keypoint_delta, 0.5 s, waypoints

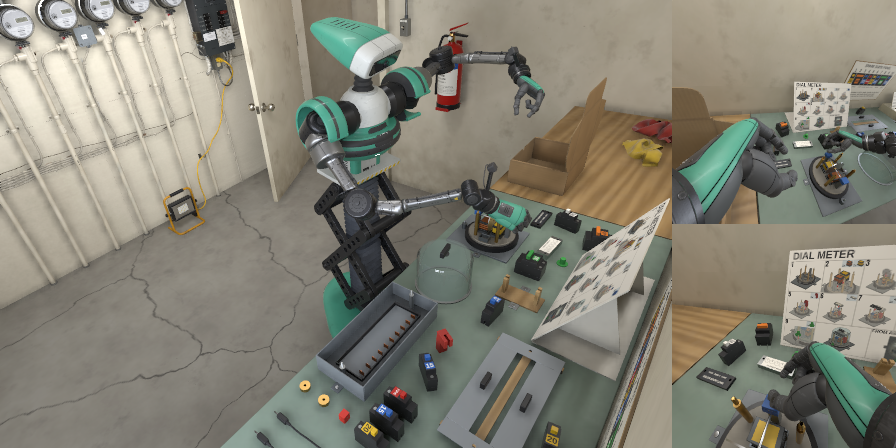R 504 802 1109, 42 77 48, 76 -2 -65, 12, tips 22 29 123, 16 68 126, 6 44 74, -10 40 66, -21 39 59. L 592 566 1409, -46 71 -54, -77 -1 64, 15, tips 15 -26 125, 15 -68 126, 6 -43 74, -10 -40 66, -21 -39 59. Base. Camera 912, -5 57 82, 100 9 0

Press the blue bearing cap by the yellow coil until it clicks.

R502524504491503503505503491t476491500i500500500m500500500r500500500l500500500 L504501499495500503502501497t500500500i500500500m500500499r500500500l500500500 B500500500
